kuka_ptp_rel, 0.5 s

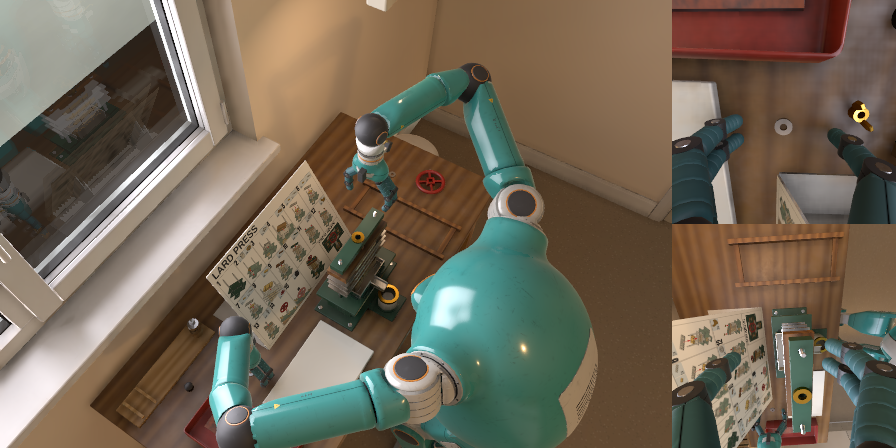R joints 120 73 -72 119 -67 94 74, 410 -163 310, -2 0 -100, -100 0 2, 92, tips 0 -57 146, 12 53 147, -12 51 147. L joints 93 74 -93 102 -94 62 50, 482 295 25, -1 1 -100, 100 -1 -1, 93, tips 0 58 146, 12 -53 147, -12 -53 147. Torso joints 410. Base. Camera -7 602 1511, 31 -45 -84, -84 -55 -1

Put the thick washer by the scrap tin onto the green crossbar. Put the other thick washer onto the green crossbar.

R: PTP_REL {A1 -11.31, A2 11.88, A3 -1.58, A4 -1.28, A5 -7.63, A6 -4.58, A7 -16.49}
R: GRIP(55.1)
R: SET_thumb({thumb_x 0.0, thumb_y 14.2, thumb_z -4.5})
R: SET_index({index_x 0.0, index_y -19.7, index_z -16.7})
R: SET_middle({middle_x 0.0, middle_y -19.7, middle_z -16.4})
L: PTP_REL {A1 -0.12, A2 -0.06, A3 -0.05, A4 0.06, A5 -0.20, A6 -0.14, A7 0.17}
L: GRIP(57.6)
L: SET_thumb({thumb_x 0.0, thumb_y -12.3, thumb_z -3.0})
L: SET_index({index_x 0.0, index_y 19.5, index_z -15.9})
L: SET_middle({middle_x 0.0, middle_y 19.5, middle_z -16.3})
